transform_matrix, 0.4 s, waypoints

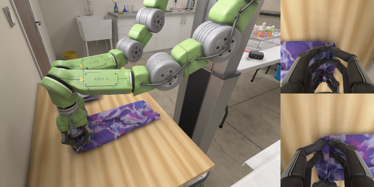R 560 -50 15, 0 0 -100, -100 -2 0, 0, tips 18 -9 143, 18 6 142, -18 8 143, -18 -9 143. L 567 70 41, 0 0 -100, 100 2 0, 0, tips 18 8 144, 18 -7 143, -18 -7 143, -18 9 144. Base. Camera 525 508 518, -36 -74 -57, -90 43 1
right matrix: 0.017 -1.000 0.003 0.560 -1.000 -0.017 0.002 -0.050 -0.002 -0.003 -1.000 0.015; gripper: 0.000; thumb: 0.018 -0.009 0.143; index: 0.018 0.006 0.142; middle: -0.018 0.008 0.143; ring: -0.018 -0.009 0.143
left matrix: -0.023 1.000 -0.001 0.567 1.000 0.023 -0.002 0.070 -0.002 -0.001 -1.000 0.041; gripper: 0.000; thumb: 0.018 0.008 0.144; index: 0.018 -0.007 0.143; middle: -0.018 -0.007 0.143; ring: -0.018 0.009 0.144
base: 0.000 0.000 0.000

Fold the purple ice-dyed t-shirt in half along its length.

right matrix: 0.017 -1.000 0.001 0.557 -1.000 -0.017 0.002 -0.051 -0.002 -0.001 -1.000 0.016; thumb: 0.018 0.011 0.133; index: 0.018 -0.020 0.126; middle: -0.018 -0.021 0.125; ring: -0.018 0.021 0.126
left thumb: 0.018 -0.014 0.132; index: 0.018 0.023 0.124; middle: -0.018 0.023 0.125; ring: -0.018 -0.022 0.124
base: 0.000 0.000 0.001
